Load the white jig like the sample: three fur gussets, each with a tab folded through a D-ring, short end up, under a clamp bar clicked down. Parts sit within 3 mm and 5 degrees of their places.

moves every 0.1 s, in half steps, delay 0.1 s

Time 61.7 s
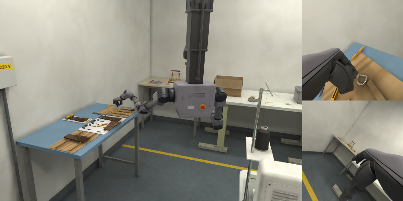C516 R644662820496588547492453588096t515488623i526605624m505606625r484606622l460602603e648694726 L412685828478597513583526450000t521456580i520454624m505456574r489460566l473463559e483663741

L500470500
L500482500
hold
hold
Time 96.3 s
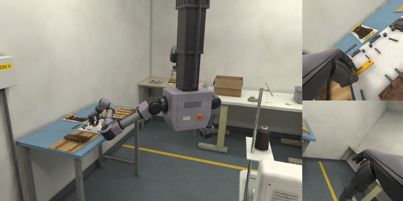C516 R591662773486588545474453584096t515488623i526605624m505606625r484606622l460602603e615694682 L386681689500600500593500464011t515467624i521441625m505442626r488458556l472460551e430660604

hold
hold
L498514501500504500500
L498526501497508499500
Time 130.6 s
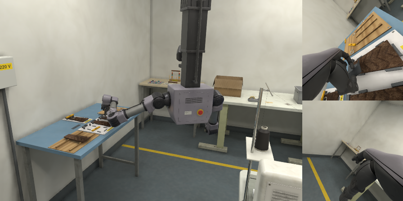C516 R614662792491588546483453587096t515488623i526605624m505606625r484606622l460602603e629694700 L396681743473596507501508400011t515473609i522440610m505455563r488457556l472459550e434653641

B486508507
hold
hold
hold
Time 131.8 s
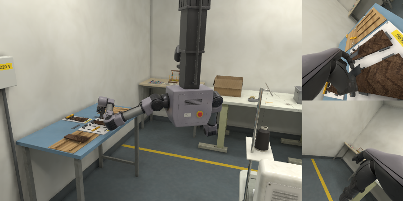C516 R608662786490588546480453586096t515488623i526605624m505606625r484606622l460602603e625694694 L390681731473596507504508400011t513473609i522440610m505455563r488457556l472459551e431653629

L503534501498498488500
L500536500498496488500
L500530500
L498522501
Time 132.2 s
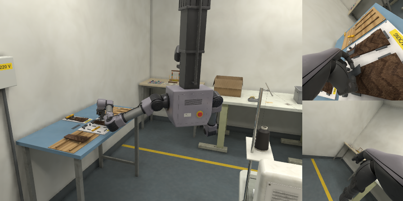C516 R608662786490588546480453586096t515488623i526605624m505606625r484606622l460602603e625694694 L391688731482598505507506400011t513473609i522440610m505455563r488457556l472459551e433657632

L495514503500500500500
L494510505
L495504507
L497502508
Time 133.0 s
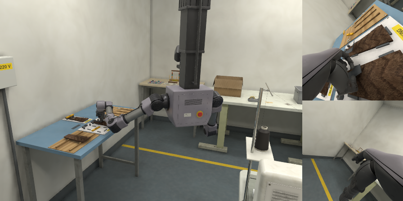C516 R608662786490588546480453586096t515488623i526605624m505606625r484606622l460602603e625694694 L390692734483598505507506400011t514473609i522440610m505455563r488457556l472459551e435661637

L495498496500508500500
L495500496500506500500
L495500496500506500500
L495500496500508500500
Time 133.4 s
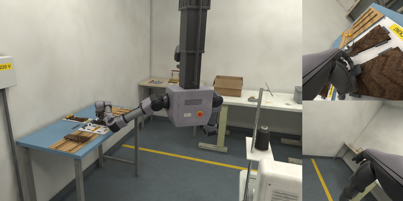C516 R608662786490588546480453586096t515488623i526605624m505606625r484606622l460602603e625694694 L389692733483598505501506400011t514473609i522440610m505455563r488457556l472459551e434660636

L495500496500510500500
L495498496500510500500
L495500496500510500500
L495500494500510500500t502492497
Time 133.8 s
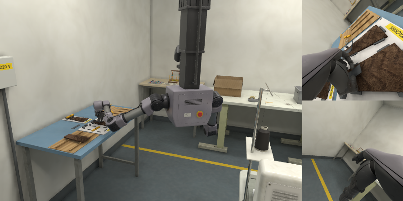C516 R608662786490588546480453586096t515488623i526605624m505606625r484606622l460602603e625694694 L388692732483598507495506400011t514473609i522440610m505455563r488457556l472459551e433658636

L496500493500512500500
L496500493500510500500
L495500496499508498500
L496502497498504496500
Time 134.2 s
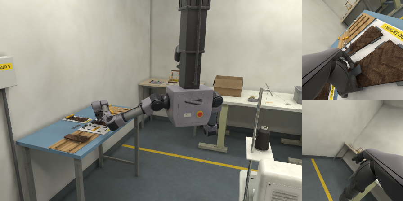C516 R608662786490588546480453586096t515488623i526605624m505606625r484606622l460602603e625694694 L387692731484598508487506401011t514473609i522440610m505455563r488457556l472459551e432656635

L498500501497502490500i499508495
L496500502494500485500i499508496
L496498500492500480500
L496498502489498474500i499508495
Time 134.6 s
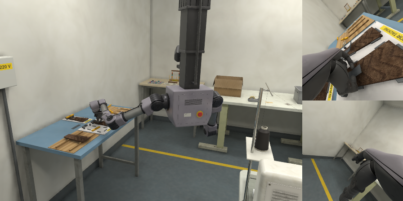C516 R608662786490588546480453586096t515488623i526605624m505606625r484606622l460602603e625694694 L387692730491599506485504401011t514473609i522440610m505455563r488457556l472459551e433656640

L495498503488498472500t503490496i499510495
L496498502490500472500t503489495i499511493
L496498502491500473500t503487495i499512493
L496498500491500478500t503486494i499514492
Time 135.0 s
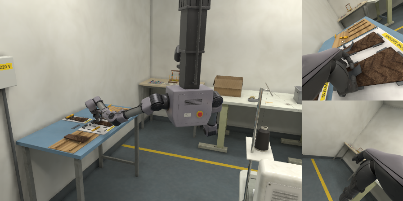C516 R608662786490588546480453586096t515488623i526605624m505606625r484606622l460602603e625694694 L386692730511599498486500401011t514473609i522440610m505455563r488457556l472459551e434654654

L498498501493500486500t504484493i499515491
L500500500495500491500
L500502500497500495500t503486494i499513492
L500500500t503488495i499512493
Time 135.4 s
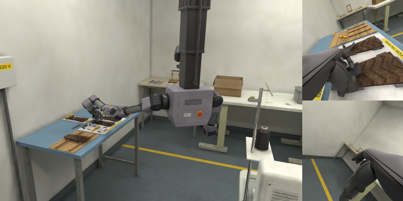C516 R608662786490588546480453586096t515488623i526605624m505606625r484606622l460602603e625694694 L387692730524597494485497401011t514473609i522440610m505455563r488457556l472459551e435648665

Lt503489495i499510494
Lt502492497i499508496
Lt502494498i500506497
Lt501498499i500502499
Lt500501500i500499500
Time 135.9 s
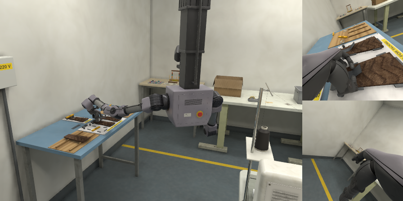C516 R608662786490588546480453586096t515488623i526605624m505606625r484606622l460602603e625694694 L387692731525597493485497401011t514473609i522440610m505455563r488457556l472459551e435647666

hold
Lt500502500i500499500
Lt500503500i500495500m500501504r500501503l500501503
Lt501505499i501492499m500502507r500501505l500501504
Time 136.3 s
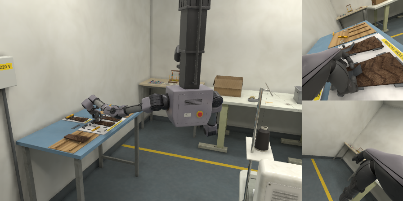C516 R608662786490588546480453586096t515488623i526605624m505606625r484606622l460602603e625694694 L387692730525597493485497401012t514474609i522439610m505455563r488457556l472459551e435647666

Lt501508501i501490499m500502508r500501505l500501504
Lt501505500m500500506r500501505l500501504
Lt501502500m500499504r500501504l500501504
L500498500t500499499m500499503r500502504l500501503
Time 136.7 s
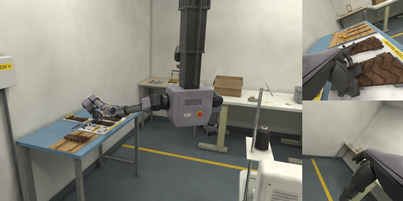C516 R608662786490588546480453586096t515488623i526605624m505606625r484606622l460602603e625694694 L387692730525597493485497401024t515481609i523428609m505457572r488458562l473461556e435647666

L500490500t500499499l500501502
L500478500r500501502
L497464504502500504500l500501501
L497454511502500508500
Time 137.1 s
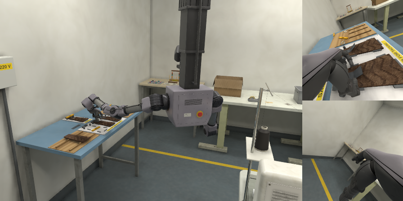C516 R608662786490588546480453586096t515488623i526605624m505606625r484606622l460602603e625694694 L387688731524597493485497401023t515480608i523428609m505456574r489460566l473462559e435647666

L493464522506502515500
L490478532510502524500
L488490538510502528500
L488492538512502528500
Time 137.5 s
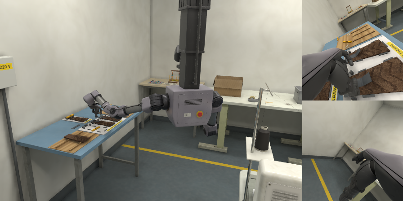C516 R608662786490588546480453586096t515488623i526605624m505606625r484606622l460602603e625694694 L384681736510599498485500401023t515480608i523428609m505456574r489460566l473463560e435647665

L489492535511502526500
L488492529510502524500
L491494523508502519500
L497498515506502511500
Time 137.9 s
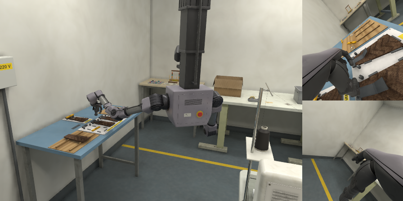C516 R608662786490588546480453586096t515488623i526605624m505606625r484606622l460602603e625694694 L381680744492599506483504402023t515480608i523428609m505456574r489460566l473463560e437650666

L497500508503500505500
hold
hold
hold
L507482501
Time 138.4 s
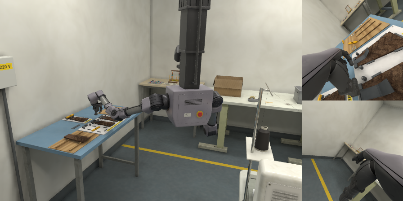C516 R608662786490588546480453586096t515488623i526605624m505606625r484606622l460602603e625694694 L380680745488599507482505402023t515480608i523428609m505456574r489460566l473463560e437651666

L519466501502498499500
L545468504507494496500
L574476504512490494500
L597484504514488493500
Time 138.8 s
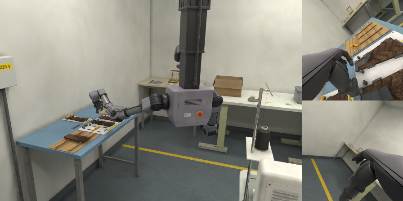C516 R608662786490588546480453586096t515488623i526605624m505606625r484606622l460602603e625694694 L383675746488599509484507402023t515480608i523428609m505456574r489460566l473463560e437653662

L607486507517488493500
L613484509517486493500
L610484508516486492500
L610484508519486492500
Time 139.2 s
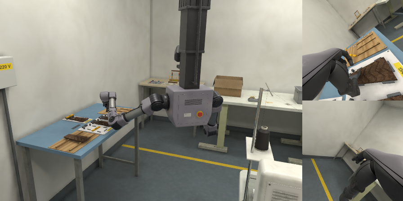C516 R608662786490588546480453586096t515488623i526605624m505606625r484606622l460602603e625694694 L408670747491598520495519402023t515480608i523428609m505456574r489460566l473463560e436661645

L608484509517488493500
L608486509517488493500
L608486509518486495500
L608486509517486498500
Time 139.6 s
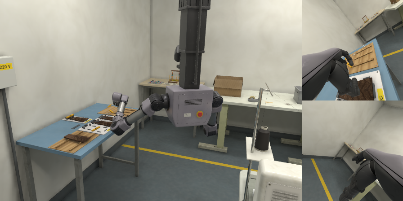C516 R608662785490588546480453586096t515488623i526605624m505606625r484606622l460602603e625694694 L432666750493595532506532405023t515480608i523428609m505456574r489460566l473463560e442671642

L601486508516486496500
L588486508514488497500
L571490506511490499500
L549494504506494499500
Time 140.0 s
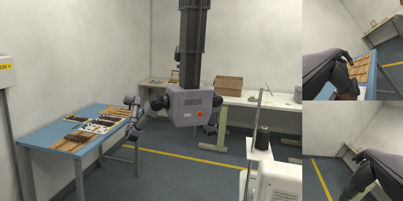C516 R608662786490588546480453586096t515488623i526605624m505606625r484606622l460602603e625694694 L454663751491590543517544412023t515480608i523428609m505456574r489460566l473463560e469690655

L533496503504496500500
L516496501
hold
L498500501
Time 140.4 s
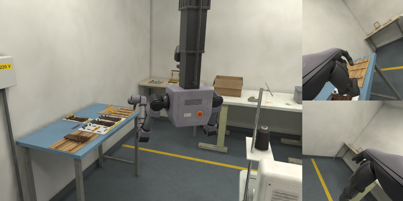C516 R608662786490588546480453586096t515488623i526605624m505606625r484606622l460602603e625694694 L462662752490588546520547414023t515480608i523428609m505456574r489460566l473463560e486694662

hold
hold
hold
B500499501
B500498506
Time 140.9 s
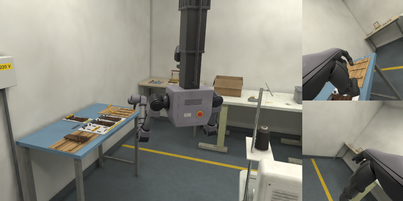C516 R608662786490588546480453586096t515488623i526605624m505606625r484606622l460602603e625694694 L462662752490588546520547414023t515480608i523428609m505456574r489460566l473463560e486694662

B501497512
B501495518
B501493524
B501490530
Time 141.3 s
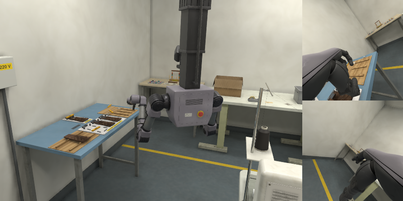C516 R604662787488588546478453585096t515488623i526605624m505606625r484606622l460602603e624694696 L459662749488588546523547415023t515480608i523428609m505456574r489460566l473463560e486694660

B501489536
B502488542
B502486547
B502484552
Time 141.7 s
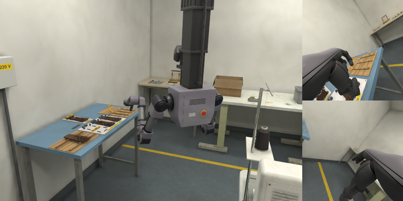C516 R592662792483588544468453582096t515488623i526605624m505606625r484606622l460602603e622694704 L452662739483588544532547418023t515480608i523428609m505456574r489460566l473463560e488694653

B502483557
B503481562
B503480565
B504479569
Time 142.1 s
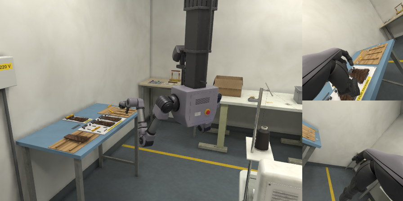C516 R572662798476588541455453576096t515488623i526605624m505606625r484606622l460602603e616694715 L443662721476588541545547424023t515480608i523428609m505456574r489460566l473463560e493694642

B504478573
B504477577
B504477579
B504476581
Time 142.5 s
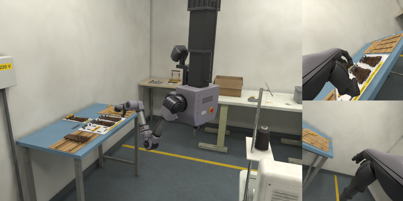C516 R545662799468588534439453564096t515488623i526605624m505606625r484606622l460602603e606694729 L436662696468588534561547436023t515480608i523428609m505456574r489460566l473463560e502694630

B504475582
B505475583
B505475583
B505475585
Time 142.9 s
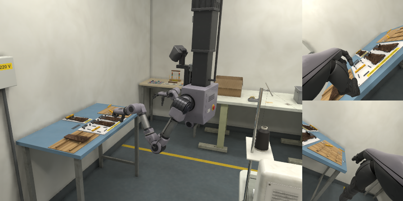C516 R515662794460588525425453547096t515488623i526605624m505606625r484606622l460602603e591694740 L435662666460588525575547453023t515480608i523428609m505456574r489460566l473463560e515694619

B504475584
B504475583
B504475584
B505476582
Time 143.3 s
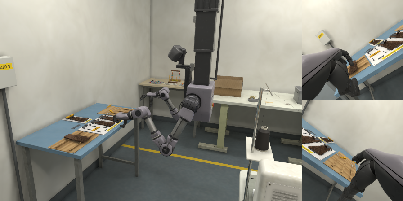C516 R486662780455588514416453526096t515488623i526605624m505606625r484606622l460602603e574694748 L441662637455588514584547474023t515480608i523428609m505456574r489460566l473463560e531694612

B504476581
B504477577
B504478573
B504478571
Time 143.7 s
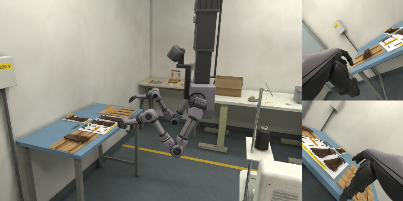C516 R463662761453588503412453505096t515488623i526605624m505606625r484606622l460602603e556694752 L454662611453588503588547495023t515480608i523428609m505456574r489460566l473463560e548694609

B503480567
B503482562
B503483559
B502484554
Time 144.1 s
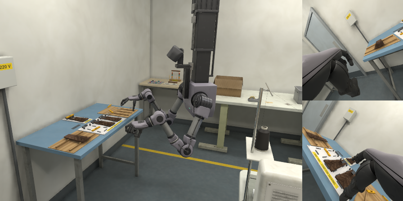C516 R447662741454588493413453487096t515488623i526605624m505606625r484606622l460602603e540694751 L470662592453588493587547513023t515480608i523428609m505456574r489460566l473463560e562694609

B502485548
B502487543
B501489538
B501490533
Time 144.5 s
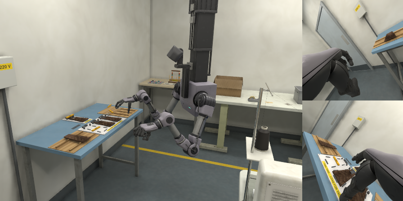C516 R439662726455588487415453475096t515488623i526605624m505606625r484606622l460602603e529694748 L482662582455588487585547525023t515480608i523428609m505456574r489460566l473463560e572694612

B501492526
B501494521
B500496514
B500497508
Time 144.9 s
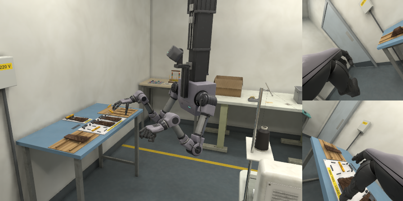C516 R435662714456588482418453466096t515488623i526605624m505606625r484606622l460602603e523694746 L492662575456588482582547534023t515480608i523428609m505456574r489460566l473463560e577694614

hold
hold
hold
hold
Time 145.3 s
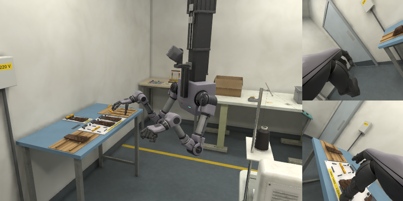C516 R434662713457588482419453465096t515488623i526605624m505606625r484606622l460602603e522694746 L493662575457588482581547535023t515480608i523428609m505456574r489460566l473463560e578694614

hold
hold
hold
Rm500487500r500495501
Rm500461491r502472499l503485506
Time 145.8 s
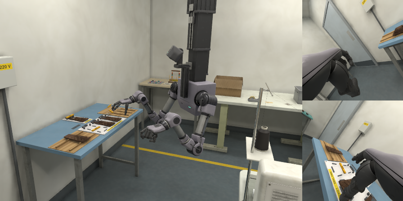C516 R434662713457588482419453465096t515488623i526605624m505606625r484606622l460602603e522694746 L493662575457588482581547535023t515480608i523428609m505456574r489460566l473463560e578694614

Rm500444468r505441477l510454501
Ri500499500m500454454r504442451l513438477
Rm500477460r502467452l509454453
Rr500492468
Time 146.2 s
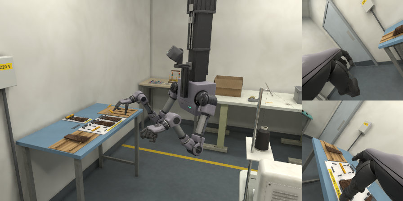C516 R434662713457588482419453465074t515488623i526605625m505550596r489548600l470556604e522694746 L493662575457588482581547535023t515480608i523428609m505456574r489460566l473463560e578694614

Rm500499493r500499488
Rr500499494l500500495
R496502505t500503501i499493501l500501496
R483504520501500497500t500506501i499490501
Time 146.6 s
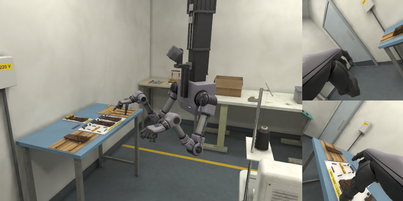C516 R434662713457588481419453465071t515488623i526604625m505544575r489540567l473537562e522694746 L493662575457588482581547535023t515480608i523428609m505456574r489460566l473463560e578694614

R468508537502498495500t500509501i499488501
R451510557503498494500t500510500i499489497
R441514572504498491500t500510499i499489492
R436516581504498491500t500510495i499490488
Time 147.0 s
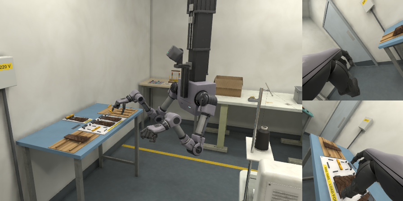C516 R426664722461590483417457463052t515499624i524588624m505544575r489540566l473538559e517690763 L493662575457588482581547535023t515480608i523428609m505456574r489460566l473463560e578694614

R439516586504498491500t500511490i499491487
R444518592503498489500t500511486i500496493
R449518597503498489500t500509490i500498498
R455516600506498490500t500507500i499493497m500500498r500501499l500500499
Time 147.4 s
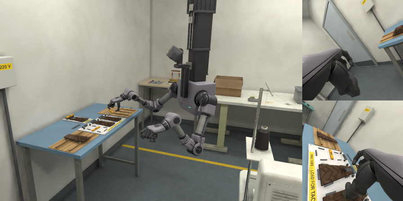C516 R413668742469594485415466461032t515513612i524578611m505544575r489540566l473538559e512675789 L493662575457588482581547535023t515480608i523428609m505456574r489460566l473463560e578694614

R463518603506498490500t500498501i500500499m500500499r500501500l500499500
R472518602504498491500t500500498i500501500
R478518604504498491500t501511493i500493497m500500499r500500499l500500499
R485518605506498490500t500498499i500500499m500500501r500500501l500501500
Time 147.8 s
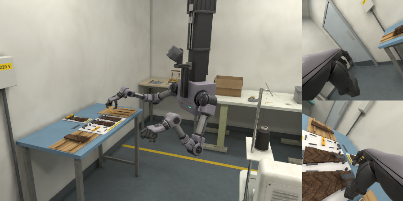C516 R406672765476597488413474458029t516516611i524576610m505544574r489541566l473537559e512659804 L493662575457588482581547535023t515480608i523428609m505456574r489460566l473463560e578694614

R490518607506498490500t500499499i500501500
R495516607506498490500r500500501l500500501
R503516609506498490500i500502501
R508516606504500491500
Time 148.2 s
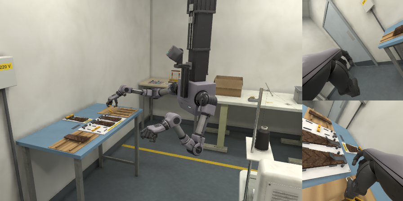C516 R405676788484598492412482455028t516517609i524575609m505544574r489540566l473538559e513648811 L493662575457588482581547535023t515480608i523428609m505456574r489460566l473463560e578694614

R514516608504500491500
R518516603506498490500
R520514603506498490500
R522514603504498491500
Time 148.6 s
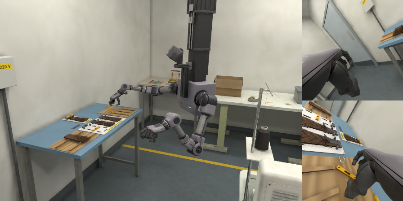C516 R408680812491600495412490454028t516517609i524576610m505544574r489540566l473538560e513641814 L493662575457588482581547535023t515480608i523428609m505456574r489460566l473463560e578694614

R523514596505498493500
R522512581505498493500
R519510562
R512508541503500496500
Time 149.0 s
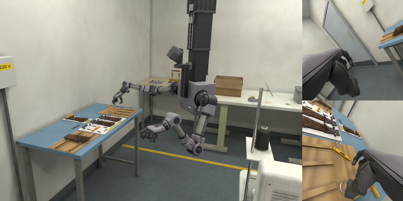C516 R413683832496600497412496453028t516517609i524576610m505544574r489540566l473538560e508639811 L493662575457588482581547535023t515480608i523428609m505456574r489460566l473463560e578694614

R508504528
hold
R499500503502500499500
R500500500
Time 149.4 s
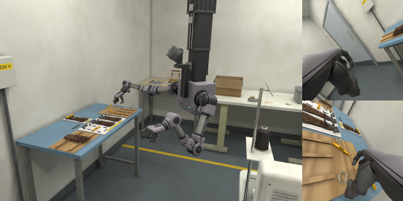C516 R415683837498600498412497452028t516517609i524576610m505544574r489540566l473538560e504638808 L493662575457588482581547535023t515480608i523428609m505456574r489460566l473463560e578694614

hold
hold
R500514500
R500530500502502499500
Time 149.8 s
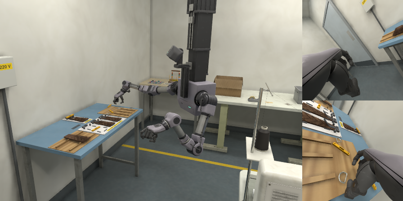C516 R415684837498600499412497452028t516517609i524576610m505544574r489540566l473538560e504638808 L493662575457588482581547535023t515480608i523428609m505456574r489460566l473463560e578694614

R502540499502504499500
R503544501500504500500
R501536502
R497526499
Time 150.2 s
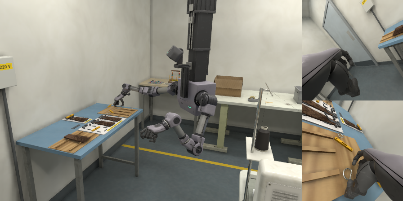C516 R415692837498600499411498455028t516517609i524576610m505544574r489540566l473538560e505641808 L493662575457588482581547535023t515480608i523428609m505456574r489460566l473463560e578694614

R497518499
R500516500
hold
hold
